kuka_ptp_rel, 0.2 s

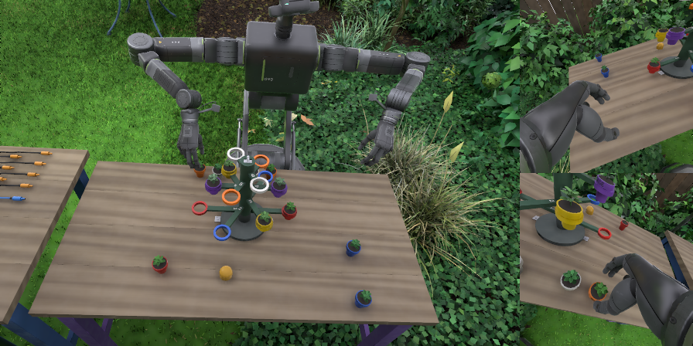R joints 125 80 -126 129 -126 52 -105, 457 -301 94, 4 21 -98, 99 -17 0, 60, tips 15 9 125, 24 84 126, 6 84 126, -10 40 66, -21 39 59. L joints 124 84 -110 118 90 -49 44, 482 302 182, 0 -42 -91, -100 -1 0, 61, tips 15 -9 125, 24 -84 126, 6 -84 126, -10 -40 66, -21 -39 60. Torso joints 174. Base. Camera 1329 -135 998, -67 5 -74, 0 100 7

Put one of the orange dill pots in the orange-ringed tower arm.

R: PTP_REL {A1 -2.77, A2 -0.85, A3 -0.72, A4 -0.71, A5 -3.61, A6 -2.02, A7 2.47}
R: GRIP(53.1)
R: SET_thumb({thumb_x 0.0, thumb_y 4.6, thumb_z 0.0})
R: SET_index({index_x 0.0, index_y -2.3, index_z 0.0})
R: SET_middle({middle_x 0.0, middle_y -2.3, middle_z -0.5})
R: SET_little({little_x -0.1, little_y 0.5, little_z -1.0})
L: GRIP(60.7)
